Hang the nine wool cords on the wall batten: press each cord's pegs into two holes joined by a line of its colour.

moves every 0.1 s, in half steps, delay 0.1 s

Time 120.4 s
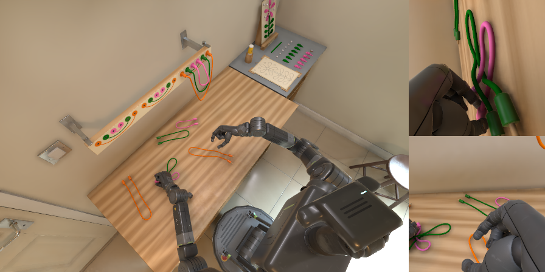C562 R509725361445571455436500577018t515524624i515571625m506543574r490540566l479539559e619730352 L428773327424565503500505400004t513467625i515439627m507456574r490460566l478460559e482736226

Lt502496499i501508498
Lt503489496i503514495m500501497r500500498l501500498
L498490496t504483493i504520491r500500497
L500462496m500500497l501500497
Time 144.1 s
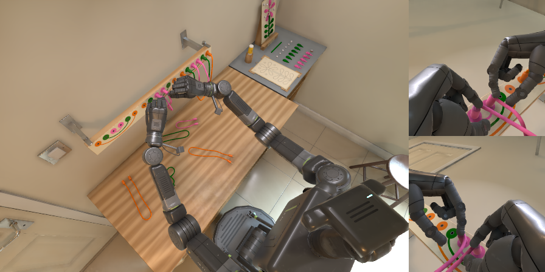C562 R461661386404526495477408469004t515530624i517556623m507544574r490540566l478539559e567707362 L453661376490527596473592471008t515470625i516438625m506456575r490460566l478461560e474705261

Ri495519504
Ri494520504
Ri494521504 Li497496500
Ri494522504
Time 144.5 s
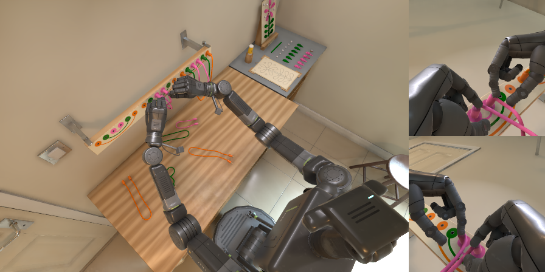C562 R461661386404526495477408469005t515530624i517557623m507544574r490540566l479539560e567707362 L452661376490527596473592472009t515470625i516437625m506456575r490460566l478461560e474705261

Ri493524504 L476508510
R493502504 L489504501e484502481
R511500490i494521502 L507500487i497495501
R519496481i494520501 L517500480
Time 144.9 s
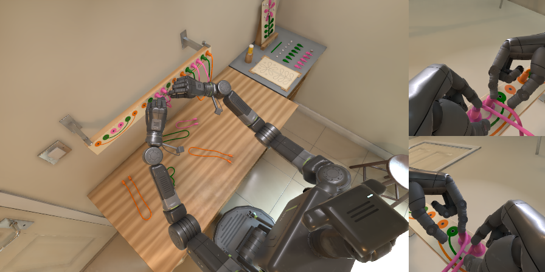C562 R462662386404527495476408469008t515530624i515563626m507544574r490540566l479539560e567708362 L453661376490527596473592471008t515470625i515438625m506456575r490460566l478461560e474705260

R521496476 L524498476
R522494473i500495499 L526496475
R521490476i502484498 L524494476i499500500
Ri502484498 L516494483i500503500
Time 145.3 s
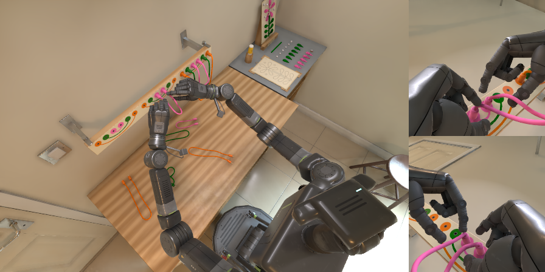C562 R464662383404527497475408470017t515530624i513580627m507544575r490540566l479539560e574712363 L455662373488528595475592470011t515470625i515433626m506456575r490460566l478461560e469707253

R505496493i502490499
hold
Ri500498500
hold
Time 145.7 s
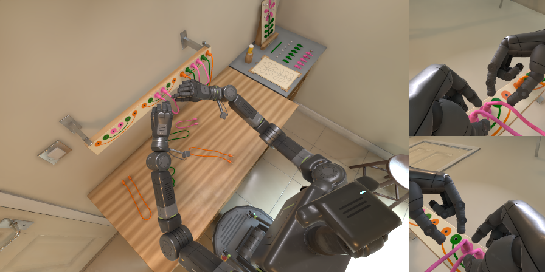C562 R467661381404527497475408470009t515530624i515565626m507544574r490540566l479539560e575712363 L458661371488528595474592470009t515470625i515435626m506456575r490460566l478461560e468708252

hold
L503496494
hold
hold
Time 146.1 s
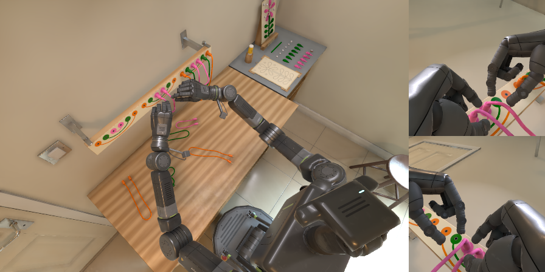C562 R466661381404527497475408470008t515530624i515564626m507544574r490540566l479539560e575712363 L458662371488528595475592470009t515470625i515436626m506456575r490460566l478461560e468708251

hold
hold
hold
hold
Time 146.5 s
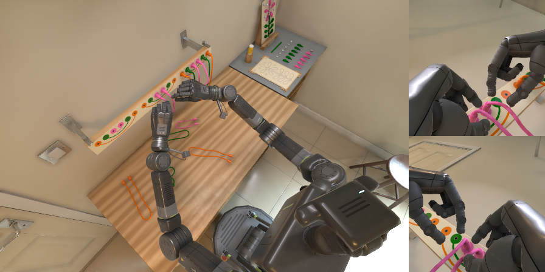C562 R466662381404527497475408470008t515530624i515564626m507544574r490540566l479539560e575712363 L458662371488528595475592470009t515470625i515436626m506456575r490460566l478461560e468708251

hold
hold
R495498498 L497498499
R490498498 L493500504
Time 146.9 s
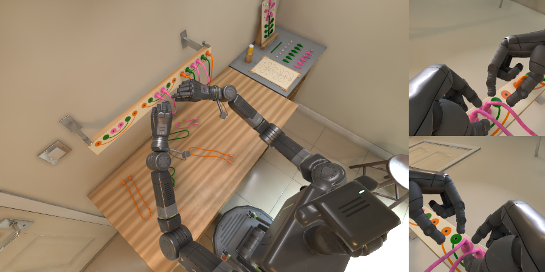C562 R466661381404527497475408470008t515530624i515564626m507544574r490540566l479539560e575712363 L458662371488528595475592470009t515470625i515436626m506456575r490460566l478461560e468708251

R486498503 L488500506
R486498507 L487500509
R485498510 L485498510
R485498510 L485496510
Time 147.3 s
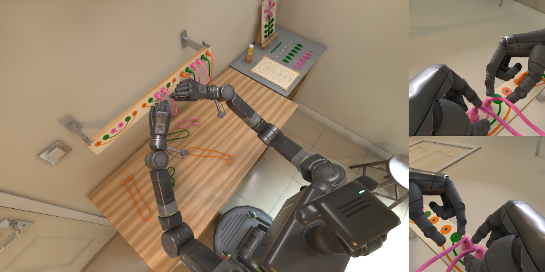C562 R464662383404527497475408470008t515530624i515564626m507544574r490540566l479539560e573711363 L455662373488528595475592470009t515470625i515436626m506456575r490460566l478461560e470708254

R488496511 L486496507
R492496511e491486505 L489496506
R492498511 L487498505
R488502515 L480500510i500499500
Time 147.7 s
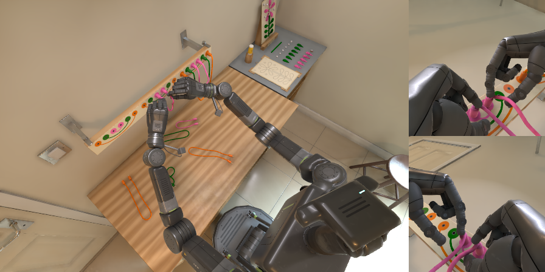C562 R461661385404527496476408470008t515530624i515562625m507544574r490540566l479539560e570709362 L453662375489528595474592470009t515470625i515437626m506456575r490460566l478461560e471706257

R483504515 L475504513
R481506519i499503500 L472508515i499498500
R481506519 L472510515i498497500
R482508521i498505501 L472510515i498497500
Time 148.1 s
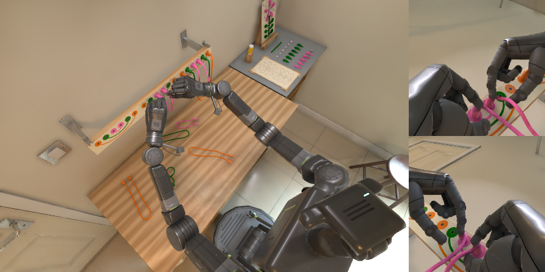C562 R461661386404526496476408469007t515530624i516560625m507544574r490540566l479539560e567707362 L452661376490527596473592471008t515470625i517439625m506456575r490460566l478461560e473705260

R482510521i498505501
Rt500505499i499499500m500500499r500500499l500500499 Li497496501
Rt501511497i500493498m500500497r500500497l500500497
Rt501515496i501489497 Li496496501
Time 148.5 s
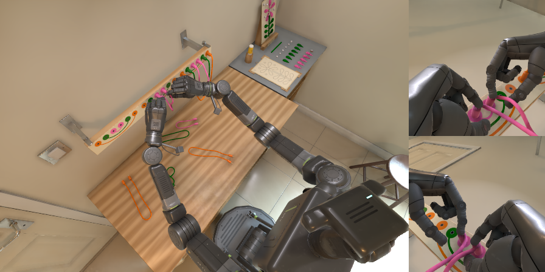C562 R460661386404526495477408469005t515531624i517559624m507544574r490540566l479539560e566706362 L452661376490527596473592472008t515470625i517438625m506456575r490460566l478461560e474705261

Rt501511497m500500497r500500497 Li496495501
Rt500506498i500494498m500500497r500500497l501500498
Rt500503499i499497499m500500497l501501498 Li496495501
Rt500501500i499499500m500500497r500500497l501501498
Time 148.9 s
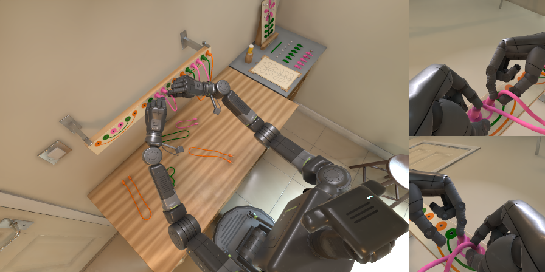C562 R460660386403526495477408469000t516538622i517556623m507544571r490540562l479540557e565706362 L452661376490527596472592472008t515470625i516438625m506456575r490460566l478461560e474705262

Rt500499501i499501501m500500497r500500497l500500498 Li495494502
Rt500497501i499502501m500500497r500501498l500500498
Rm500500499 Li496493502
Rt499497501i498503502m500500501r500502501l500500501
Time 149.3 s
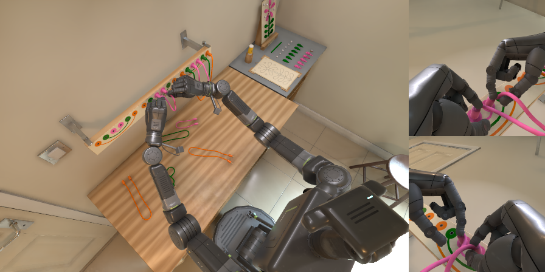C562 R460660386403526495477408469000t516537623i517556623m507544567r490540559l479540554e565706362 L452661376490526596472592472008t515470625i515439625m506456575r490460566l478461560e474705262

Rm500500502r500501502l500500502 Li495492501
Ri498504502m500500503r500500503 Li495491501
Ri498504501m500500503l500499502
Rr500500502
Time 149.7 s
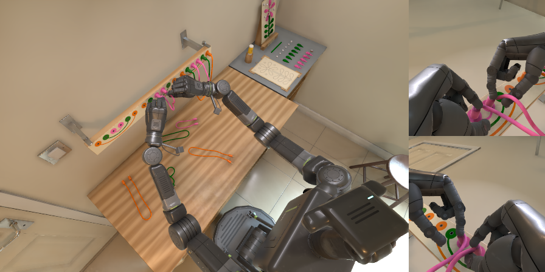C562 R460660386403526495477408469001t515533624i517556624m507544568r490541561l478540555e565706362 L452661376490526596472592472008t515470625i515439626m506456575r490460566l478461560e474705262

Rm499500502l501499502 Li495490501
Ri498503502r500500502
hold
Rm500500501 Li495490501
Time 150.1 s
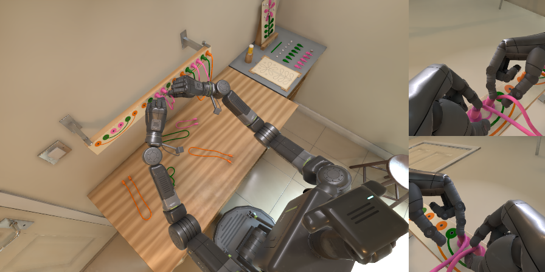C562 R460661386403526495477408469002t515533624i517556623m506544571r490541563l479539557e565706362 L452661376490527596472592472008t515470625i515438625m506456575r490460566l478461560e474705262

hold
Rl500500501 Li495489501
Rm500500501
hold
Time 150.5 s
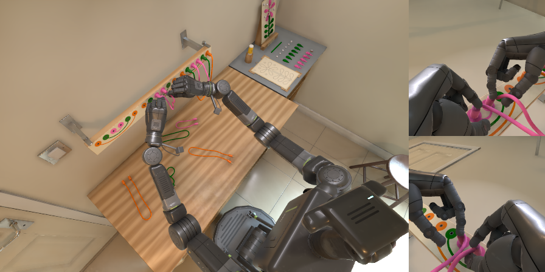C562 R460660386403526495477408469001t515533624i517556624m506544572r490541564l479539558e565706362 L452661376490527596472592472008t515470625i515438625m506456575r490460566l478461560e474705262

Li495489501
Lt500501500i495487501
R488508511t500499500i498505501r500500501 L481504507t500505500i494483500
R497500499t500495500i498510501m500500501l500500501 L495496498i494482500
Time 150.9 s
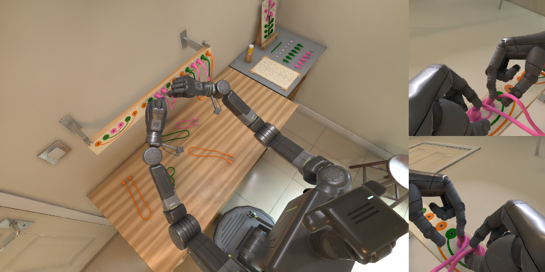C562 R460660386403526495477408469001t515533624i517556624m506544573r490541564l479539558e565706362 L452661376490527596472592472009t515470625i515437625m506456575r490460566l478461560e474705262

R510496493t500491500i498513501m500500502r500500502 L510492479i495483500e467506454
R523494488i498513501 L521488458i495484501e455504435
R533492485495504498500i498513502 L523490436499494498500e447500419
R540488482490506498500i498510501 L525498426496492500500i499501501e462514423
